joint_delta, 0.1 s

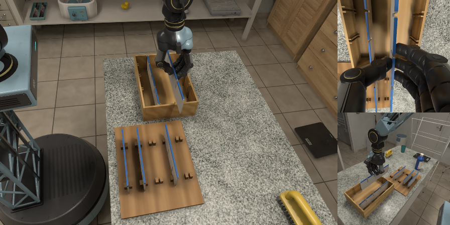R joints 29 23 23 116 -14 39 9, 645 -100 1039, 9 -1 -100, 99 -10 9, 0, tips 0 -13 174, 30 9 177, 0 9 177, -30 9 177. Torso joints 534. Camera 385 -697 1610, 25 57 -79, 95 -30 8

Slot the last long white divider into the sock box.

R456508508502486494562501t500519490i500490496m500489496r500491496 T501
